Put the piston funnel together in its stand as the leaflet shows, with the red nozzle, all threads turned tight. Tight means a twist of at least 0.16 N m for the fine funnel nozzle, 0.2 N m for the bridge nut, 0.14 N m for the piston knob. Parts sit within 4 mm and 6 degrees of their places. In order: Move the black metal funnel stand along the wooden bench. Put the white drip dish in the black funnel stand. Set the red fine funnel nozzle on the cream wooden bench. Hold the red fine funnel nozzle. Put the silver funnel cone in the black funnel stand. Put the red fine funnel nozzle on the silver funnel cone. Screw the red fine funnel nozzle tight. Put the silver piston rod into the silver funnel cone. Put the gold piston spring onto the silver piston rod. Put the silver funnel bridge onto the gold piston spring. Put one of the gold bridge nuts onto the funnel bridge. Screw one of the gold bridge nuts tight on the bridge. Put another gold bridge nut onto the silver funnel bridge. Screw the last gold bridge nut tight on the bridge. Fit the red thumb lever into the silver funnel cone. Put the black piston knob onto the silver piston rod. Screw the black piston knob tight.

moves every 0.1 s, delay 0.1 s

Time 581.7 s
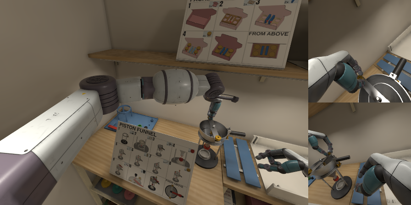C532 R622632331432565535545500589010t521537653i523580654m508554593e669541192 L583608388500600500441500419013t525460653i530425654m506427654e453552344

Lt500501500i500499500m500499500
hold
Lt499500499i500499500m500498500
hold
Lt499502500i500497500m500496500
hold
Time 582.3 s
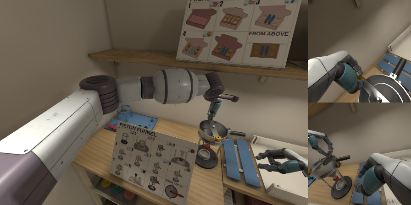C532 R622632331432565535545500589010t521537653i523580654m508554593e669541192 L583608388500600500441500419019t525463653i530423655m506425654e453552344

Lt500502499m501497499
Lt499501500m500498500
Lt498500500
Lm500499501
L500500500500495500500t498500501e504495500
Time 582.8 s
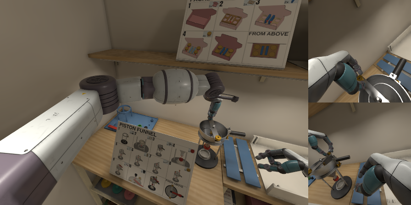C532 R622632331432565535545500589010t521537653i523580654m508554593e669541192 L583608388500600500441500419024t523464653i530420655m506421654e453552344

L500500500500486501500t498500500m500499500e510493499
L501500500500476501500t499500500
L501501500500469501500
L501501501500466501500e530494497
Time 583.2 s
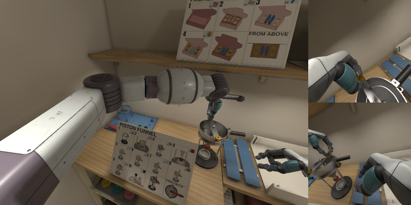C532 R622633331432565535545500589010t521537653i523580654m508554593e669541192 L583608388500600500461500408024t522464653i530420655m506420654e457550344

L501500501501465501500
L501499501501467501500
L501500500500471501500
L500500501500480501500e524498495
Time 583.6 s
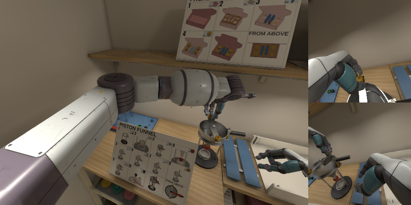C532 R622632331432565535545500589010t521537653i523580654m508554593e669541192 L583608388501600500507500400024t522465653i530420655m506420654e469549342

L500500500501490501500
L499499500501497501500
hold
L500500500
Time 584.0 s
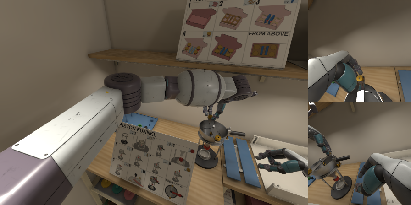C532 R622632331432565535545500589010t521537653i523580654m508554593e669541192 L583608388500600500521500402024t522465653i530420655m506420654e474549341

Lt500497500i500504500m500503500
Lt500495500i500505500m500505500
L501500500i500506500
Lt500501500i500506500m500505500
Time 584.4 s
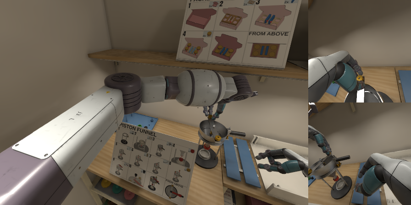C532 R622632331432565535545500589010t521537653i523580654m508554593e669541192 L583608388500600500521500402019t521463653i530424655m506423654e475549341

Lt500498499i499502499m501500500
Lt501485496i499509497m500503498
Lt503472491i499516494m500507497
Lt504464486i499522491m500511495
L500500500
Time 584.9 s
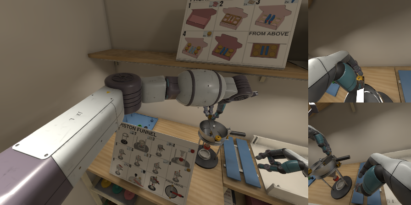C532 R622632331432565535545500589010t521537653i523580654m508554593e669541192 L584608388500600500521500402015t521461653i530426655m506425654e475549340

Li499523491
Lm501511496
hold
L500500500500503500500
L500500500500507500500
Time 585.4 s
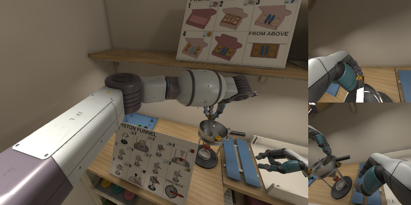C532 R622632331432565535545500589010t521537653i523580654m508554593e669541192 L584608388500600500520500402014t521460653i529426655m505425654e475549341

L499500500500512500500
L499500500499515500500
L499500500499517500500
L500500500500517500500e482499503
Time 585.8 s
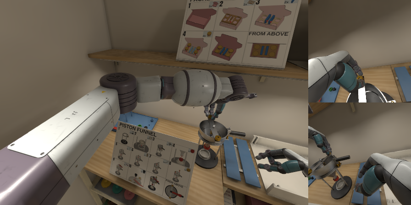C532 R622632331432565535545500589010t521537653i523580654m508554593e669541192 L584608388500600500503500400013t524460653i529426655m505426654e471549342

L500500500500518499500
L500500499500518499500t498467487i500524490m501508496
L500500500499518499500
L500500500499517500500e484500502
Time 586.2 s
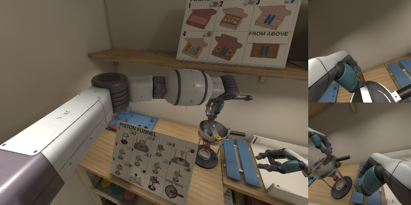C532 R622632331432565535545500589010t521537653i523580654m508554593e669541192 L584608388500600501479501402013t526459653i528425655m505427654e464549343

L500500499500517499500
L500500499500518499500t496467486
L499500500499517499500
L499500500499515500500
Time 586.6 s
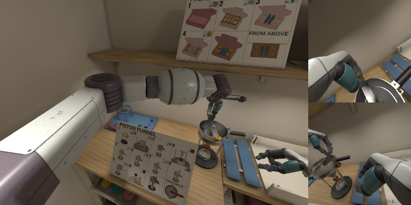C532 R622632331432565535545500589010t521537653i523580654m508554593e669541192 L584608388500600501456500410013t526459653i528425655m505427654e458550343

L499499501500510500500t495468487m501509496
L499499501500505500500t494470488i501517493m502512495
hold
L498499502
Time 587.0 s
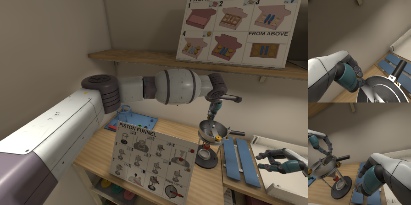C532 R622632331432565535545500589010t521537653i523580654m508554593e669541192 L584608387500600500446500416008t526456652i530432653m505425654e455551344

Lt492471487i498514493m501513494
Lt495485495i498507497m501507497
Lt500501500i500500501m500501500
Li501500500m500499500
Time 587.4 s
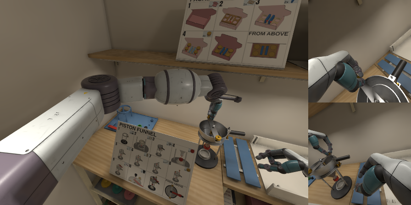C532 R622632331432565535545500589010t521537653i523580654m508554593e669541192 L584608387500600500446500416009t526457653i530431653m505424654e455551344

Li501500500
Lt499500499i500499499m500499499
Lm500499500
Lt498504500i500494500m500495500
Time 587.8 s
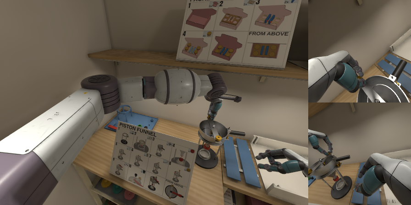C532 R622632331432565535545500589010t521537653i523580654m508554593e669541192 L584608388500600500445500416013t528459653i532430653m505423654e455551344

Lt495506500i499489500m501493500
Lt493507501i499488501m501496500
Lt493506500i499494501m501500500
Lt497502500i499499501
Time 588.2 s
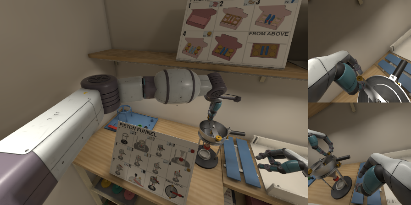C532 R622632331432565535545500589010t521537653i523580654m508554593e669541192 L583608388500600500446500416028t522466653i531419654m506417654e455551344

Lt500499500
L500500500500496500500
L498500501500488500500e506495499
L498500501500480500500
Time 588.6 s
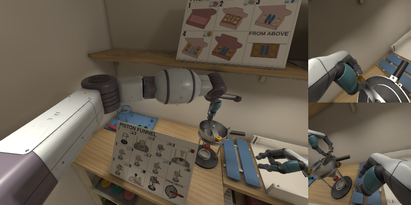C532 R622632331432565535545500589010t521537653i523580654m508554593e669541192 L583608388500600500449500414027t521466653i530419655m506419654e455551344

L500500500500474500500
L501502499500471501500e526495497
L501501500500470501500
L501499500501472501500
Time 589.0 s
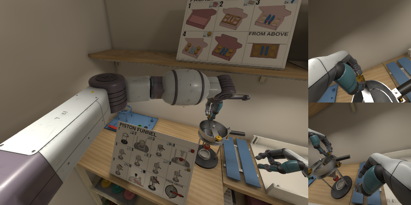C532 R622633331432565534545500589010t521537653i523580654m508554593e669541192 L583609388501600499483500401027t521466653i530419655m506419654e461550343

L501500499500476501500
L500500499500483502500
L500500500500491502500
hold
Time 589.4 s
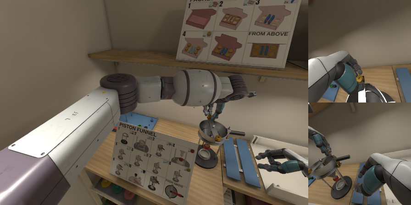C532 R622633331432565535545500589010t521537653i523580654m508554593e669541192 L583608388500600500513499401026t521466653i530419655m506419654e471550342

hold
hold
L499500500t500497500i500503500m500503500
Lt500496500i500505500m500505500
Li500505500
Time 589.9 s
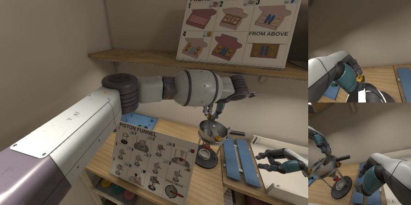C532 R622633331432565535545500589010t521537653i523580654m508554593e669541192 L583608388500600500514500401024t521464653i530420655m506420654e472550341

Lt500496500i500501500m500505500
L499500500t500501500m500505500
L499500500500501500500i500499500m500505500
L500500500500505500500m500505500e494497502
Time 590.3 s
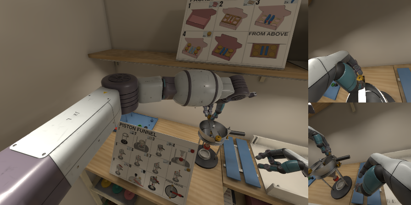C532 R622633331432565535545500589010t521537653i523580654m508554593e669541192 L582608388500600500514500401019t521463653i530421655m506426655e472550341

L500500500500509499500t501487497i500509497m500503498e490497502
L500500500500513499500t502476493i499516495m500506497
L500499500500515499500t501482495i500511496m500503497
L499500500500516500500t501481494i499512496m500505497
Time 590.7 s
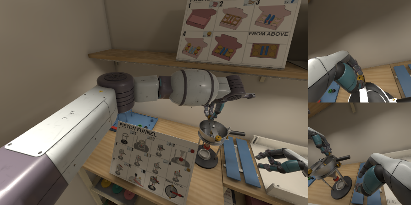C532 R622632331432565535545500589010t521537653i523580654m508554593e669541192 L583608388500600500500500400014t522461653i530424654m506428654e469549342

L499499500500516500500t501478493i500515495m501506497
L499499501500517499500t500475491i499517494m501507497e483499503
L499499501500517499500t499472490i499520493m501507497
L499499501500517499500t498469488i499522492m501508497
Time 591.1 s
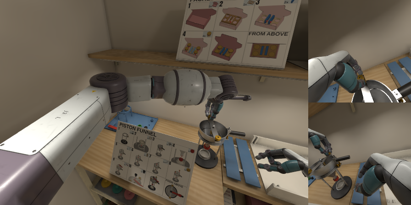C532 R622633331432565535545500589010t521537653i523580654m508554593e669541192 L582609388500600500477500403013t526460653i530423654m506430653e462549343

L499499501500516499500t497468487i500524491m501508496
L499500501500515499500
L500500501500513500500t495469487
L500499501500508500500
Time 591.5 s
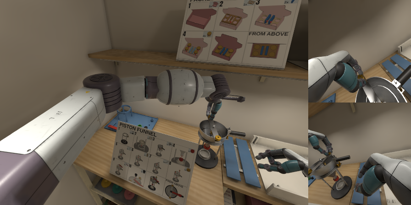C532 R622632331432565535545500589010t521537653i523580654m508554593e669541192 L582609388500600501457500410012t528459653i531423655m506431653e457550344

hold
Lt493469487
hold
hold
L500500501499504500500t492469487m500507497
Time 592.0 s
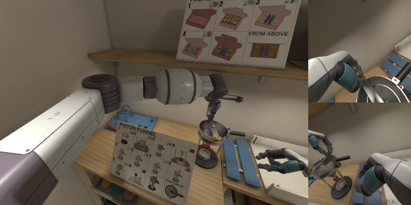C532 R622632331432565535545500589010t521537653i523580654m508554593e669541192 L582608388500600501454500411012t528459653i531423655m506430653e455551344

L500499501500506500500
L500499501500508500500
L500499502500509500500t491469487e494499501
L500499502500509500500
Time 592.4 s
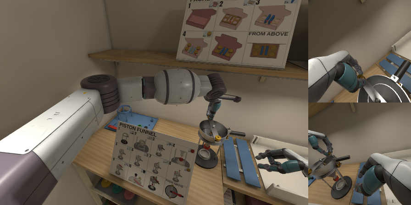C532 R622632331432565535545500589010t521537653i523580654m508554593e669541192 L582608388500600500447500415011t527458653i531423655m505431653e454551344

L499499502500508499500
Lt490469486
L500499501500503500500
L500499501
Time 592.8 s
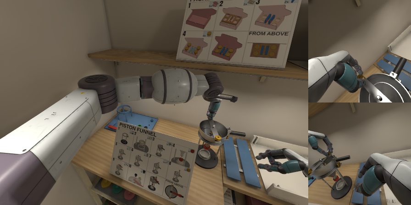C532 R622632330432565535545500589010t521537653i523580654m508554593e669541192 L582608388500600500441500419011t527459653i531423655m505431653e452551344

Lt489469486
Lt496477491i498518493m501505497
Lt496492497i499506498m500502499
Lt500501500i501500500m500499500
Li501499500
Lt499500500m500498500
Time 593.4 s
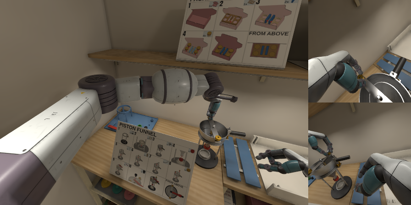C532 R622632330432565535545500589010t521537653i523580654m508554593e669541192 L582608388500600500440500420014t528460653i531422655m505431653e452551344

Lt499500500i500499500
Lt498502500i500497500m500496500
Lt496505500i499494500m500490501
Lt494506500i499495500m501487501
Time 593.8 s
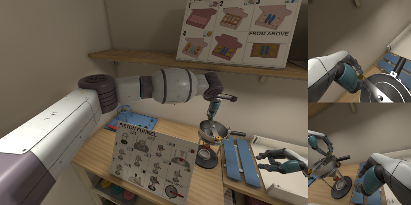C532 R622632330432565535545500589010t521537653i523580654m508554593e669541192 L582608388500600500440500420020t528463653i532419655m505427653e452551344

Lt495504500i499499500m501491501
Lt497501500m501497500
L500500500i499502500
Lt499499500m500501500
hold
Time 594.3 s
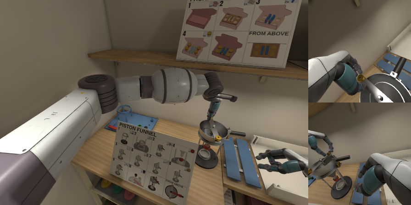C532 R622632330432565535545500589010t521537653i523580654m508554593e669541192 L582608388500600500440500420030t522467653i530417655m506417654e452551344

Li500501500
hold
L500495500
L500489499
L499482492i500499500
L497479483e494486500
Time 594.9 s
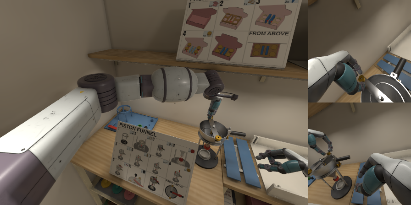C532 R622632330432565535545500589010t521537653i523580654m508554593e669541192 L582605388500600500440500420029t521467653i530418655m506418654e452550344

L495485469e489487500
L492494458e487492500
L491500452e487497500
L492499451e489496500
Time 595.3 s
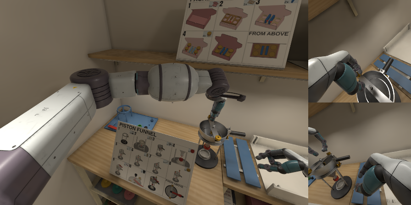C532 R622632330432565535545500589010t521537653i523580654m508554593e669541192 L580601374500600501440501420029t521467653i530417655m506418654e448546344

L492499451e492496499
L492502452e494498500
L493505457e497500500
L494509465e499503500
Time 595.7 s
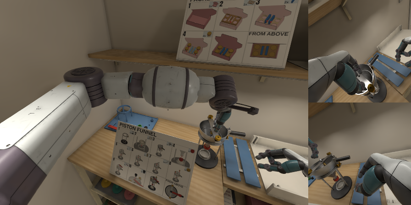C532 R622632331432565535545500589010t521537653i523580654m508554593e669541192 L576601355501600501440501420029t521467653i530417655m506418654e444545344

L497510480e500504500
L499509493
L500508499
hold
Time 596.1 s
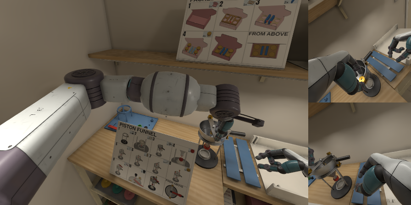C532 R622633331432565534545500589010t521537653i523580654m508554593e669541192 L575605348500600501440501420029t521467653i530417655m506418654e444546344

hold
hold
L500501500
L500503501
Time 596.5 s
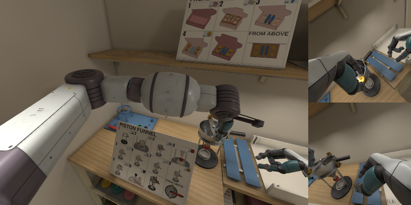C532 R622632331432565535545500589010t521537653i523580654m508554593e669541192 L575605348500600500440500420029t521467653i530417655m506418654e444547344

L500506501
L500508500
L500508500
L500505500
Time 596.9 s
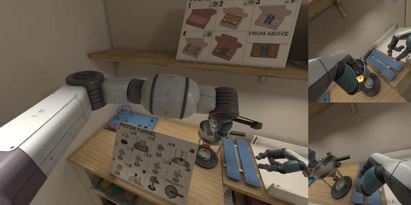C532 R622632331432565535545500589010t521537653i523580654m508554593e669541192 L575607348500600500440500420029t521467653i530417655m506418654e444548344

L500502500
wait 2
Lt500497500i500504500m500503500
Lt500496500i500506500m500505500
Lt500496500i500506500
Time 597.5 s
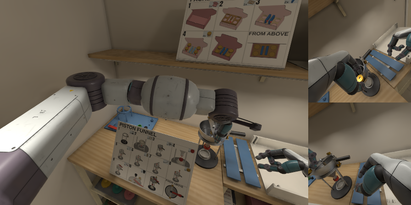C532 R622632331432565535545500589010t521537653i523580654m508554593e669541192 L575608348500600500440500420028t521466653i530418655m506418654e444549344

Lt500496500i500506500m500505500
Lt500501500i500501500m500505500
Lm500505500
Lm500505500
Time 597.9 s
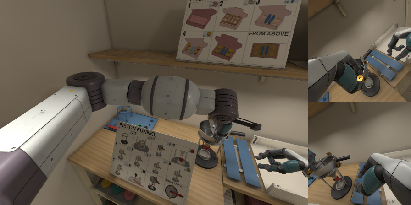C532 R622632331432565535545500589010t521537653i523580654m508554593e669541192 L575608348500600500440500420020t522463653i530422655m506424654e444549344

Lt500492498i500508498m500502499
Lt502479494i500516495m500505497
L500500499t503472491i499520493m500508496
Lt503472491i499520493m501508496
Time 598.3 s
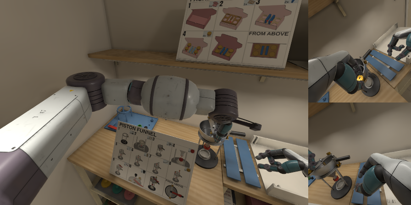C532 R622632331432565535545500589010t521537653i523580654m508554593e669541192 L575608348500600500440500420015t521461653i530424655m506427654e444549344

Li499521492m501508496
Lt504472490
Li499522492
L500500500500503500500t504471489
L500500500500508500500t504470489i499523491m500508496
L500500500500513500500
